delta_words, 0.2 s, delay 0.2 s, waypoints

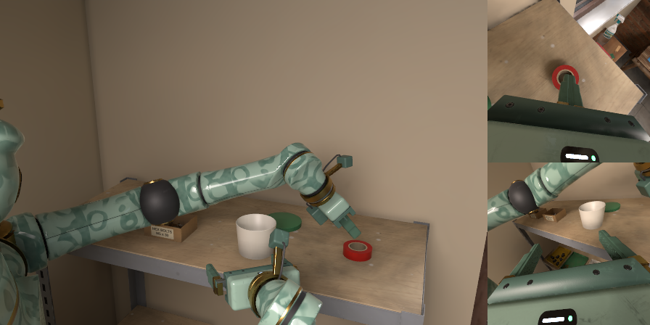R 1 431 726, -29 20 94, 95 0 30, 110. L 235 452 905, 62 76 18, 27 1 -96, 0. Camera 513, 0 31 95, 100 0 0

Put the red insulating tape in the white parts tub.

R away 1 tipnear 1 open 1 L away 1 tipaway 0
